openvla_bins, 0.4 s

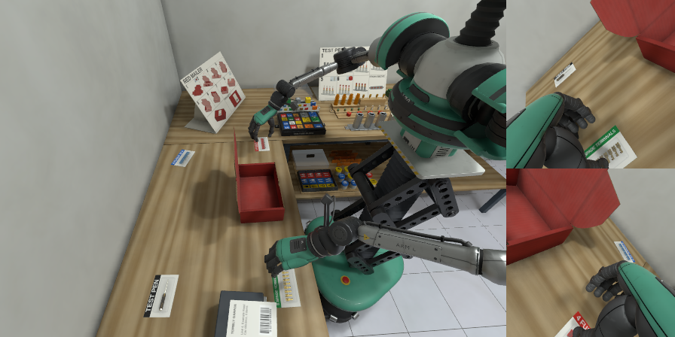R 44 -141 1042, 0 73 68, -90 30 -32, 52, tips 15 13 124, 21 80 125, 4 80 125, -13 81 122, -28 83 109. L 92 254 637, 1 72 69, 100 4 -5, 52, tips 15 -13 124, 21 -81 125, 4 -80 125, -12 -81 122, -27 -83 109. Base. Camera 713, -1 -72 -69

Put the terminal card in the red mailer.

130 105 156 128 167 165 138 128 128 128 128 128 128 128 128 128 128 128 128 128 128 128 130 136 120 127 116 115 140 128 128 128 128 128 128 128 128 128 128 128 128 128 128 128 128 128 128
